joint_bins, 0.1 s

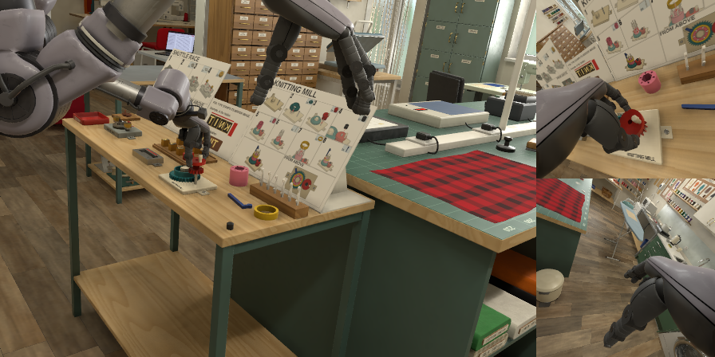R joints 5 3 135 3 -102 3, 429 -279 389, 1 0 -100, 100 -1 1, 96, tips 15 -12 123, 26 105 124, 5 106 125, -16 106 122, -40 102 103. L joints -22 9 91 -30 -56 79, 301 414 82, 0 0 -100, -49 -87 0, 28, tips 15 -15 124, 23 -71 125, 5 -45 62, -12 -43 56, -28 -40 50. Torso joints 742. Base. Camera 302 -865 496, 14 93 -33, 99 -12 9

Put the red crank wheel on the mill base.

128 128 128 128 128 128 255 128 128 128 128 128 128 128 128 128 128 128 128 128 128 128 129 128 122 126 132 131 33 128 128 128 128 128 128 128 128 128 128 128 128 128 128 128 128 128 128 128
